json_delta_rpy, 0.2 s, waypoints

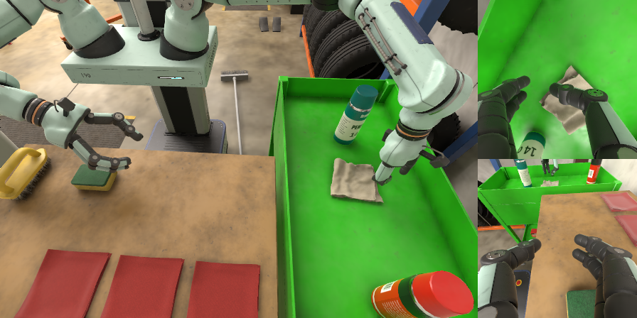R 520 110 897, 2 82 -57, 99 -8 -8, 60, tips 0 -42 177, 15 41 178, -15 41 178. L 510 797 808, 4 17 -98, 66 -75 -10, 40, tips 0 -3 168, 15 -60 178, -15 -72 178. Camera 872 433 1345, -60 -6 -80, -8 100 -2

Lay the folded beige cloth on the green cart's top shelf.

{"right": {"position": {"x": 0.2, "y": -0.1, "z": 0.0}, "thumb": {"thumb_x": 0.0, "thumb_y": -0.2, "thumb_z": 0.0}, "index": {"index_x": 0.0, "index_y": 0.2, "index_z": 0.0}, "middle": {"middle_x": 0.0, "middle_y": 0.0, "middle_z": 0.4}}, "left": {"position": {"x": -2.4, "y": -1.0, "z": -0.2}, "rotation": {"roll": 1.0, "pitch": -2.3, "yaw": 8.5}, "grip": 0.26, "thumb": {"thumb_x": 0.0, "thumb_y": 1.0, "thumb_z": -0.4}, "index": {"index_x": 0.0, "index_y": 0.5, "index_z": -0.1}, "middle": {"middle_x": 0.0, "middle_y": -0.1, "middle_z": 0.0}}}
